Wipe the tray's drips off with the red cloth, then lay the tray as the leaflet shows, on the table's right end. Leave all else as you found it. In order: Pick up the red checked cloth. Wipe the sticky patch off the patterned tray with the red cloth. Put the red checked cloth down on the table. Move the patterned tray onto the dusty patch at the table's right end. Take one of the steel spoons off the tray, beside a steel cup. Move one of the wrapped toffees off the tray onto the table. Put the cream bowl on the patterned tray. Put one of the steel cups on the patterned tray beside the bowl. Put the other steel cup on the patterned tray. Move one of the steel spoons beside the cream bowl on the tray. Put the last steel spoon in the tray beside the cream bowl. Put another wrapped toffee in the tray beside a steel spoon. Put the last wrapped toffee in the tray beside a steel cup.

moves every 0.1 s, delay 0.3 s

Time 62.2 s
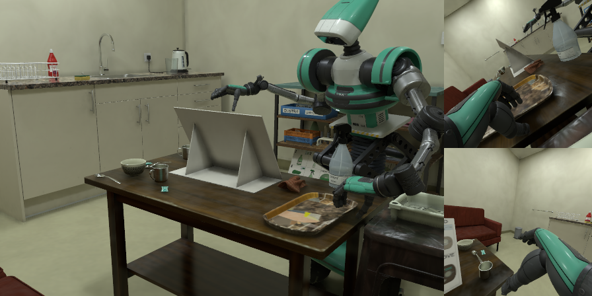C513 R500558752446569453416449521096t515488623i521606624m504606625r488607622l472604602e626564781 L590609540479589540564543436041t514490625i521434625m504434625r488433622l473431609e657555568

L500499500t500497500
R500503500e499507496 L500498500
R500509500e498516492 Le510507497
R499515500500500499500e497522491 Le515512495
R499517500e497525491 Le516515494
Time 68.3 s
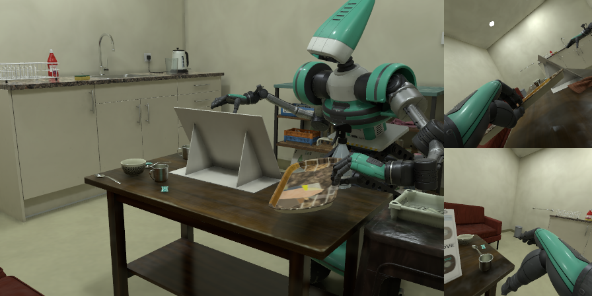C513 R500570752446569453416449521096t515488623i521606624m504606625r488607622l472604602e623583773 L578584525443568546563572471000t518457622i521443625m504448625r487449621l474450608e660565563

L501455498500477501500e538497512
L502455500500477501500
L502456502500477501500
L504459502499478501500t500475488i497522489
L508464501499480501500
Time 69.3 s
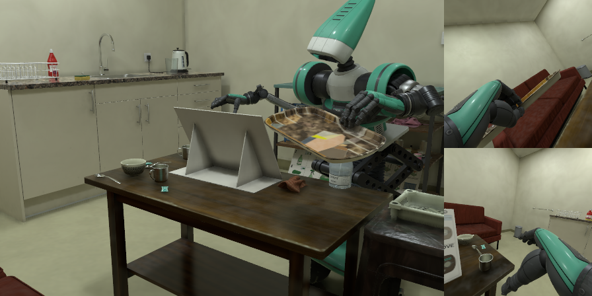C513 R500570752446569453416449521096t515488623i521606624m504606625r488607622l472604602e623582773 L581544520427568495566572521000t517457622i520443625m503448625r488450620l473449608e694558572

hold
L500499500
hold
hold
hold
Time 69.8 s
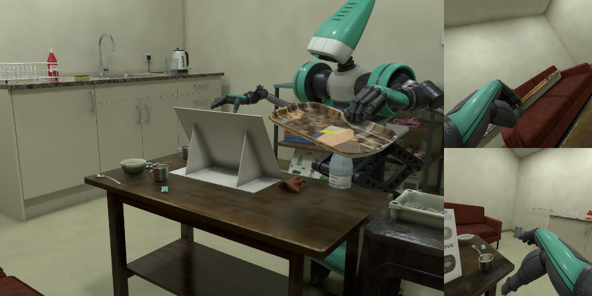C513 R500570752446569453416449521096t515488623i521606624m504606625r488607622l472604602e623582773 L583542520427568489563573527000t517457622i520444625m503448625r488450620l473449608e698558575

L500499501498500500500t498477488
L500499501496500499500
L500499501494500497500
L500499501493500495500
L500498501492500495500
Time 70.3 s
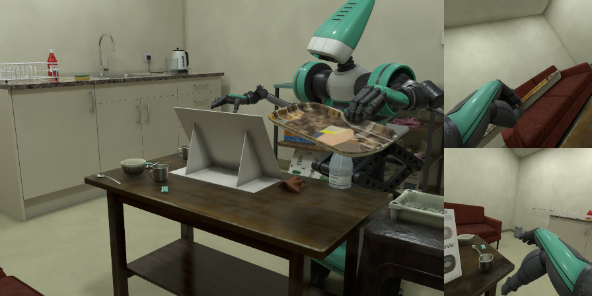C513 R500570752446569453416449521096t515488623i521606624m504606625r488607622l472604602e623582773 L583542520427568488564573526000t517457622i520444625m503448625r488450620l473449608e698558574

L500498501492500495500
L500499501493500496500e502493499
L500499501495500497500
hold
hold
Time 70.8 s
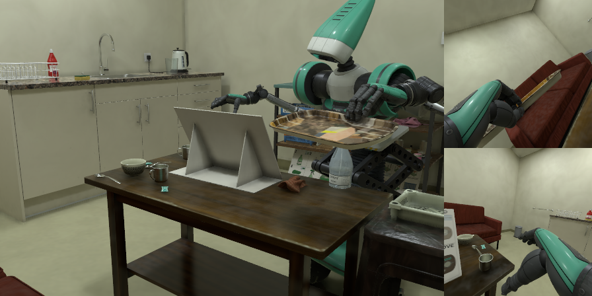C513 R500570752446569453416449521096t515488623i521606624m504606625r488607622l472604602e623582773 L583542520433572479570570517000t517457622i520444625m503448625r488450620l473449608e698556574

Lt497477489r500503498
hold
hold
hold
R500496500 L501495501499500501500e497505501
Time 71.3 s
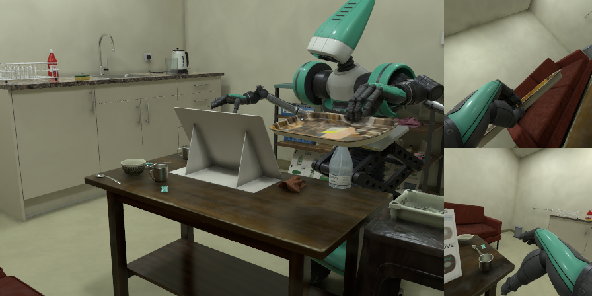C513 R500570752446569453416449521096t515488623i521606624m504606625r488607622l472604602e623582773 L583542520435572477571569515000t517457622i520444625m503448625r488450620l473449608e698554574

R501488501499500501500e498496497 L502486501e492509502
R501478501e497491496 L503476501e487506502
R501475501e497486497 L502473501500500501500e485501503
R501477500e497482499 L500477501i499523488m502507496e484497504
R500484500501500499500e499484498 L499486500e485498505
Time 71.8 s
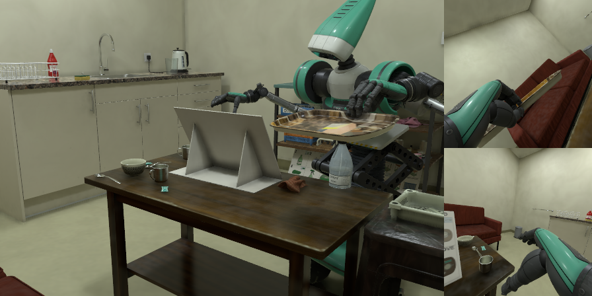C513 R500566752445569452417449521096t515488623i521606624m504606625r488607622l472604602e623582773 L584538520434572477571569514000t516458622i520444625m503448625r488450620l473449608e697556574

R499493500e499491497 L498495499500500499500e485505505
R499500500 L498501499e489508503
Le494507501
L500499500t496477489m500507497
hold
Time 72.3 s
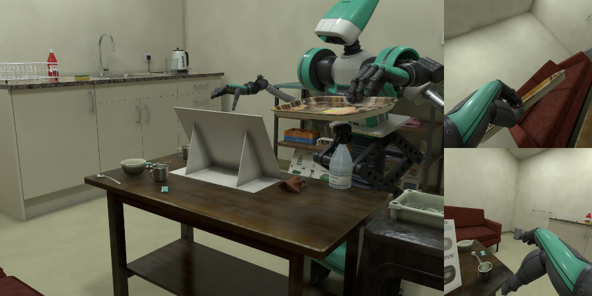C513 R500558752446569452417449521096t515488623i521606624m504606625r488607622l472604602e622575771 L584530520435572477571569515000t517458622i522444625m505448625r488449620l473449608e689555576

hold
B500499500
B499497502
B499493505
B498489507
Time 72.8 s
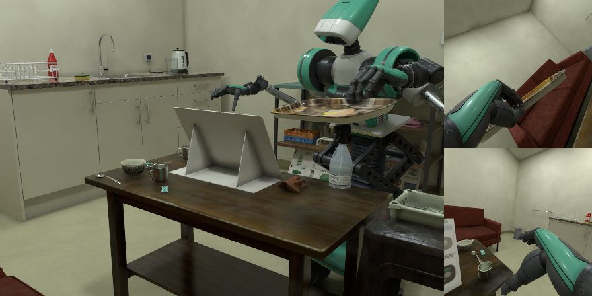C513 R500558752446569452417449521096t515488623i521606624m504606625r488607622l472604602e622575771 L583531520435572477571569515000t516458622i522445625m505448626r488449620l473449608e688557576

B498485509
B497482511
B497478514
B496475516
Lr501505497 B496471518
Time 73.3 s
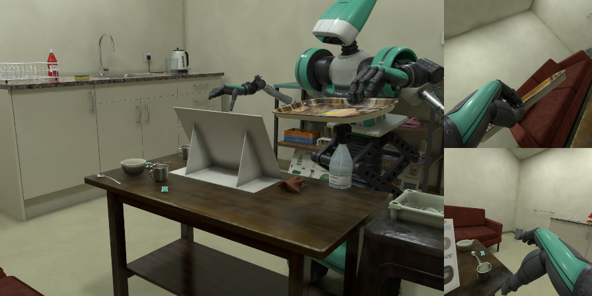C513 R497558753447569451416449519096t515488623i521606624m504606625r488607622l472604602e619575774 L585531523435572476571569516000t516458622i522445625m505448626r488449620l473449608e688557580

B495468520
B495464523
B495461525
B495458526
B494456528
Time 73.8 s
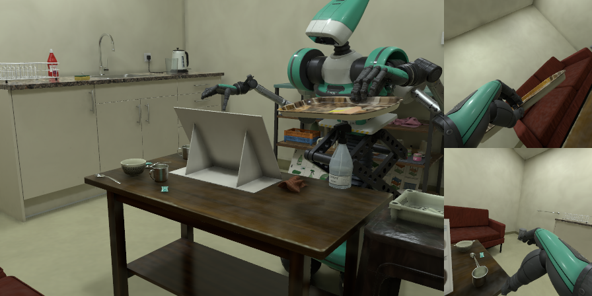C513 R487558756450569448415449514096t515488623i521606624m504606625r488607622l472604602e609575785 L590531532437572472570569521000t516458622i522445625m505448626r488449620l473449608e689557595

B493453530
B493450531
B493447533
B493445535
Lt496478489l501500500 B493443536
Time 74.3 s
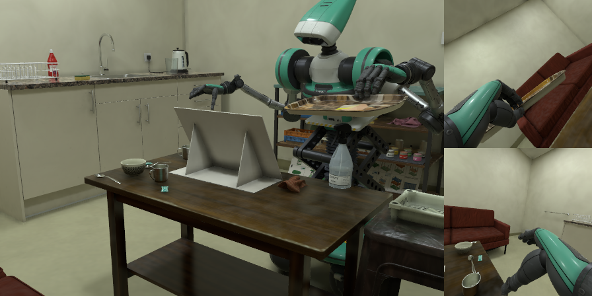C513 R472558760455569443414449505096t515488623i521606624m504606625r488607622l472604602e591575800 L597531547440572466567569527000t516458622i522445625m505448626r488449620l473449608e689557619

B493441537
R500500500 B492439538
B492438539
B492436540
B492434542
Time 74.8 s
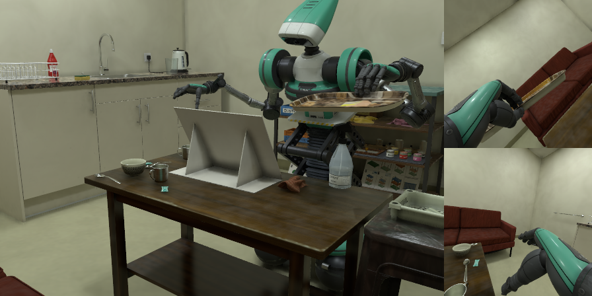C513 R453558763463569438414449494096t515488623i521606624m504606625r488607622l472604602e565575817 L603531568445572458563569536000t516458622i522445625m505448626r488449620l473449608e685557650

B492433542
B492433542
B492432543
B491431544
B491430544
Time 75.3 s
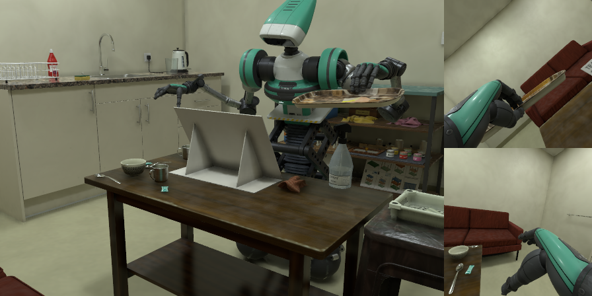C513 R429558764472569433416449482096t515488623i521606624m504606625r488607622l472604602e534575833 L606530592452572451557569544000t516458622i522445625m505448626r488449620l473449608e677557685

B492430544
B492430544
B492431543
B491431543
B492432543
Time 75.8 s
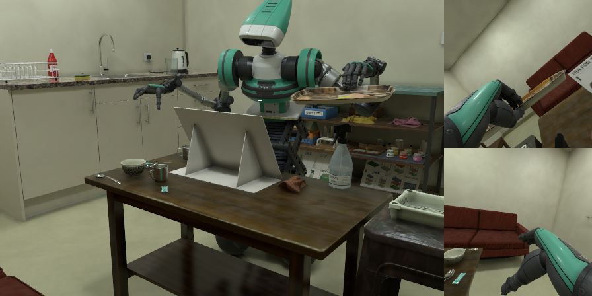C513 R405558760483569430420449469096t515488623i521606624m504606625r488607622l472604602e497575845 L607530618460572444550569553000t516458622i522445625m505448626r488449620l473449608e662557720

B492433543
B492434542
B492435541
Lt497478490r501506497 B492436540
B492437539
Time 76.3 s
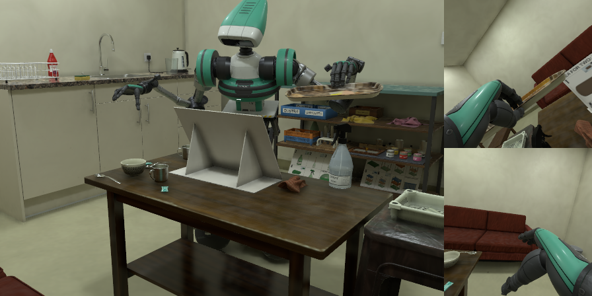C513 R382558753494569428425449457096t515488623i521606624m504606625r488607622l472604602e460575851 L603530644469572438541569560000t516458622i522445625m505448626r488449620l473449608e641557753

B492439538
B493442537
B493444536
B493446534
B493448532
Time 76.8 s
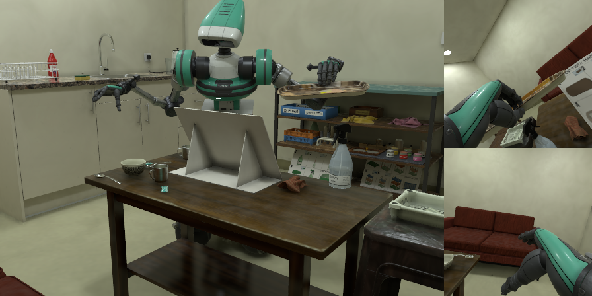C513 R362558744504569428432449447096t515488623i521606624m504606625r488607622l472604602e425575852 L595530666478572435533569565000t517459623i522445625m505448626r488449620l473449608e618557780

B493450531
B494453530
B494456528
B494459525
B494462524
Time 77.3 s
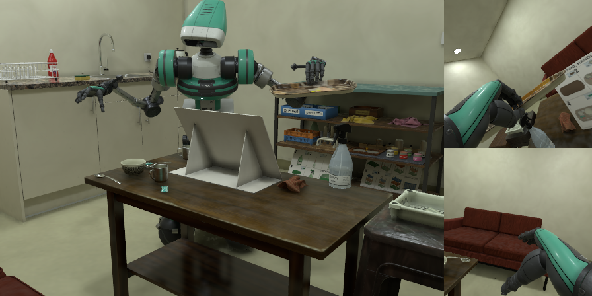C513 R346558734512569429439449440096t515488623i521606624m504606625r488607622l472604602e396575848 L587530684486572432525569568000t517459623i522445625m505448626r488449620l473449608e596557801

B495466522
B496469520
B496472517
B497475516
B497479513
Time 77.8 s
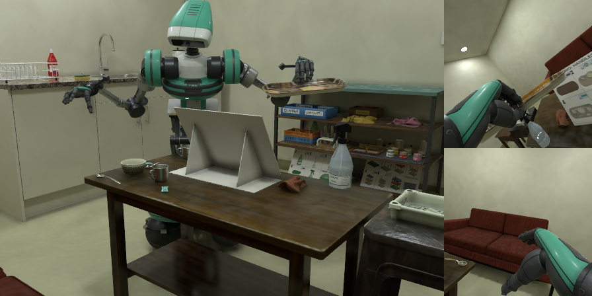C513 R335558726519569430444449435096t515488623i521606624m504606625r488607622l472604602e374575843 L580530697492572431519569570000t517459623i522445625m505448626r488449620l473449608e578557814

B497482511
B497486509
B499490507
B499494504
B500497502
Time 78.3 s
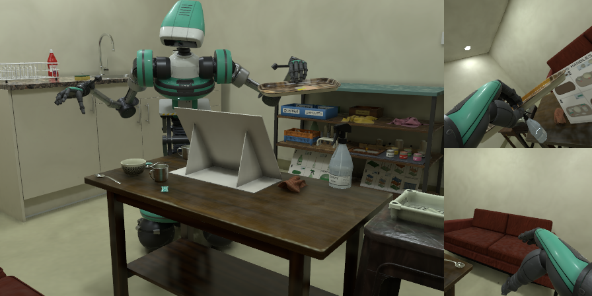C513 R329558720522569431447449432096t515488623i521606624m504606625r488607622l472604602e361575840 L575530703495572431515569571000t517459623i522445625m505448626r488449620l473449608e567557821

B500495504
B501489510
B501480519
B502472527
B503463535
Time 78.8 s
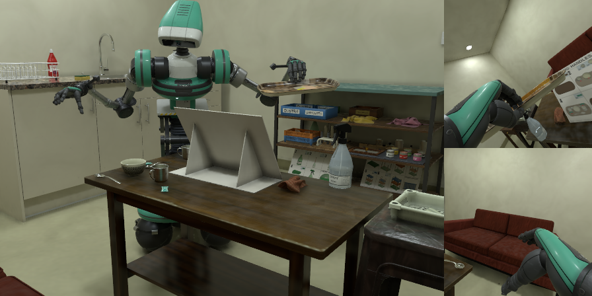C513 R329558718523569432449449431096t515488623i521606624m504606625r488607622l472604602e358575838 L575531706496572431514569571000t517459623i522445625m505448626r488449620l473449608e563557823

Lt498478490m499506496r501507496l499500500 B504455542
B505448549
B506443554
B507438559
B507434563
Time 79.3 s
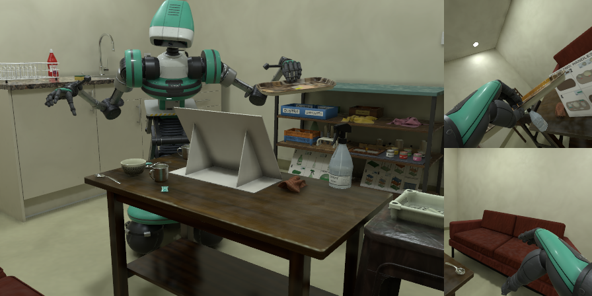C513 R326558701531569435457449426096t515488623i521606624m504606625r488607622l472604602e343575826 L572531717504572431505569572000t517459623i522445625m504448625r488450620l473449608e549557832

B508430566
B508429568
B508429568
B508430567
B508431565
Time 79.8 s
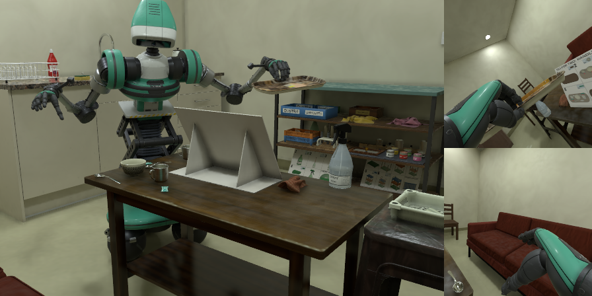C513 R326558669544569443474449418096t515488623i521606624m504606625r488607622l472604602e316575795 L562530738519572433490569572000t517459623i522445625m503448625r488450620l473449608e516557845

B507434562
B506439558
B506444553
B505450547
B504457541
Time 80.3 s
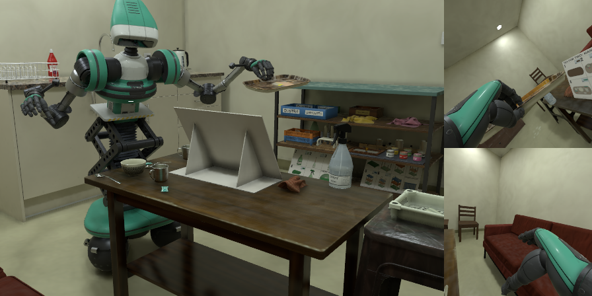C513 R333559636556569455494449414096t515488623i521606624m504606625r488607622l472604602e295575756 L548530757534572440474569568000t517459623i522445625m503448625r488450620l473449608e478557851

Li497523488m501505498r501506497 B503465533
B502474525
B501483516
B501492508
hold
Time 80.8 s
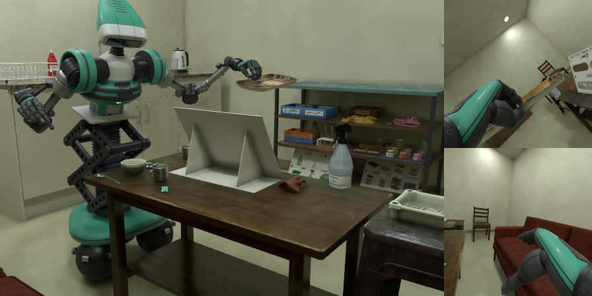C513 R342559615562569464506449414096t515488623i521606624m504606625r488607622l472604602e286575727 L536530767542572445464569563000t517459623i522445625m504448625r488450620l473449608e452557849

hold
hold
hold
hold
hold
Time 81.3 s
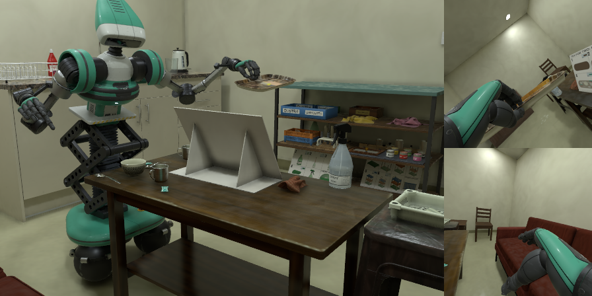C513 R344558613563569465508449414096t515488623i521606624m504606625r488607622l472604602e285575721 L535531769543572446462569562000t517459623i522445625m504448625r489450620l473449608e447557849

Ri501500500r500484501l500495502
Ri502500500m501500500r500456492l502471507
Ri502500500m502500500r502438465l506442491
Rr503452448l507441463
Rr502478457l505466455
